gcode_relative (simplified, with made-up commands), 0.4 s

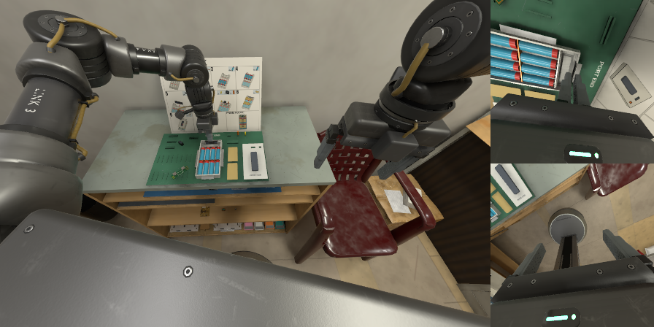R 337 -146 1171, 0 0 -100, 0 -100 0, 110. L 568 262 935, 0 0 -100, 97 25 0, 6. Base. Camera 121 15 1431, 57 12 -81, 21 -98 0

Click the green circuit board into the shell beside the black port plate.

T2 G91 G1 X-3.0 Y1.2 Z2.0 A0.0 B0.0 C-1.0 S8.1
